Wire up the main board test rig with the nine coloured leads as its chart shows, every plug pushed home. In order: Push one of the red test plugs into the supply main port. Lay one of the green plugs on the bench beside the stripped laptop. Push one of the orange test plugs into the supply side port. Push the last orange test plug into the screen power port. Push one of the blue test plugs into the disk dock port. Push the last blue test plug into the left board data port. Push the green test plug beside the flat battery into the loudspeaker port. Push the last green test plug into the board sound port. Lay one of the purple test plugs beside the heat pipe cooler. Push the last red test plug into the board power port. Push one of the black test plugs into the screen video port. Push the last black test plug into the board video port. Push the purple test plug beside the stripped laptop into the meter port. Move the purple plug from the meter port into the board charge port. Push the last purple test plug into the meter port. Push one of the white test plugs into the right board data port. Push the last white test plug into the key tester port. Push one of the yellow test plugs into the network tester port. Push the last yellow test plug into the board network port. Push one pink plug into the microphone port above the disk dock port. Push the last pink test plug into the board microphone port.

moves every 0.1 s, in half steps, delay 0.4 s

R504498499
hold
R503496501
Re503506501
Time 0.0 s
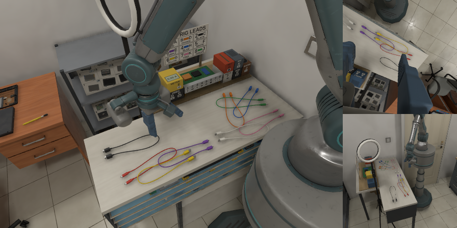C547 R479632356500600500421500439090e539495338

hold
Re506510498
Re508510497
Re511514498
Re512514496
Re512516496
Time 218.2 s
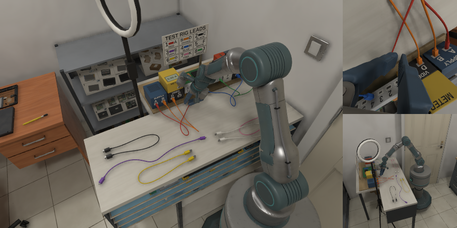C547 R510702463465590525413459527007e561586376

R514492510
hold
hold
hold
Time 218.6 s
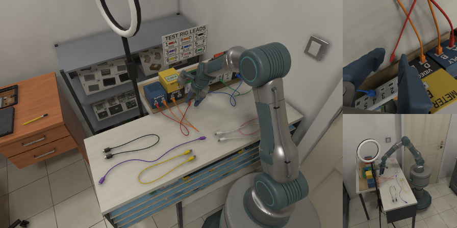C547 R513701466471593523410465527040e561588378

R498516501501500504472
R499532506502502511500
R502536506502502513500
R501528504502502511500
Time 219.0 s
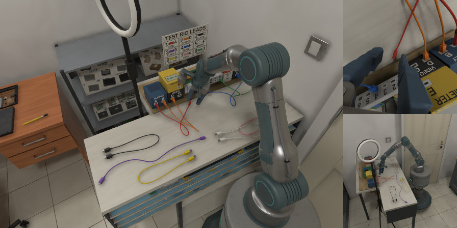C547 R515701467472593522410467527040e561588378

R498524504502500506500
R492526503
R491522504
R492518503
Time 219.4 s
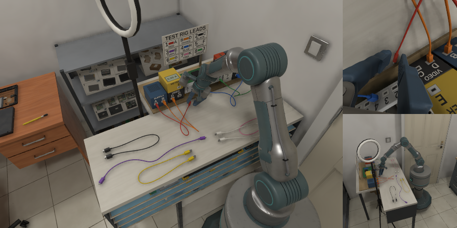C547 R514708469465591524413459528012e562590382

R497514502
R497508502
R496508501
hold
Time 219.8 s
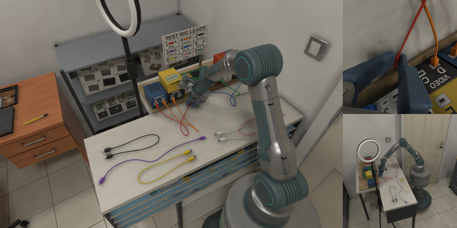C547 R513713470464590524413459527012e560593385

hold
R496508501501500502496
hold
hold
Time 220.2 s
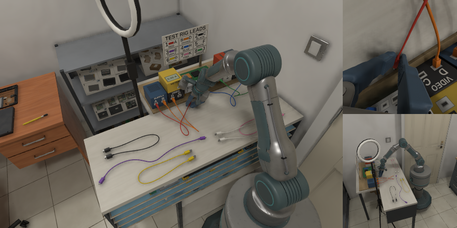C547 R513713470465591523413459527012e560593386

hold
R496502498
R493496490501500502497
R489490481
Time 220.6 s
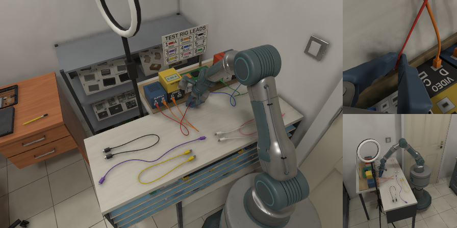C547 R513714470465591523413459527007e560594386

R488486469
R489478466
R492466474
R497456485
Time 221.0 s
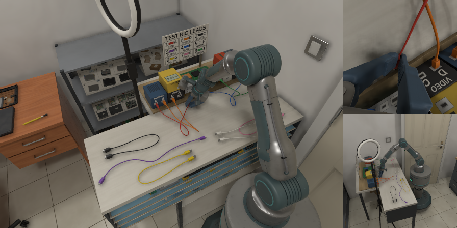C547 R512714469464590523413458527006e560593386

R498452494
R501458497
hold
hold
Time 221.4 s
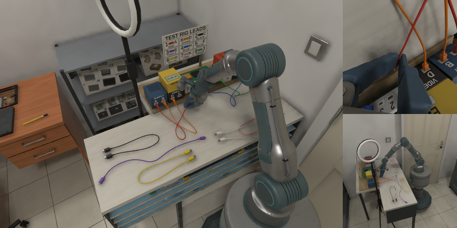C547 R510707463464590524413458527006e560588379

hold
hold
R511482498497482492500
R520470498497462485500
